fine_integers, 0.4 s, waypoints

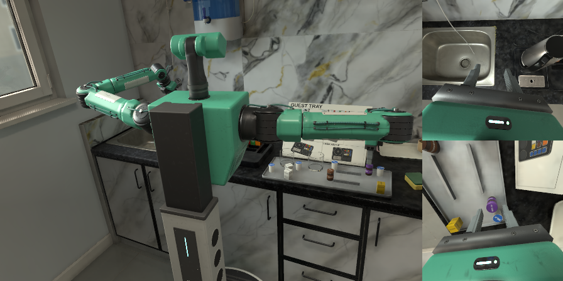R 515 -602 84, 1 0 -100, 100 -10 1, 46. L 581 431 345, 59 -1 -81, -22 -96 -15, 56. Base. Camera -943 -517 804, 83 40 -39, 40 -91 -10
51498,-60186,8425,23248,21038,51,4574,58119,43066,34527,-28911,3977,-9388,5641,0,0,0

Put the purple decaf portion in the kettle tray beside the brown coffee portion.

51322,-60106,5146,23217,21114,-56,4574,58130,43049,34524,-28911,3978,-9386,5641,-1,-7,-2
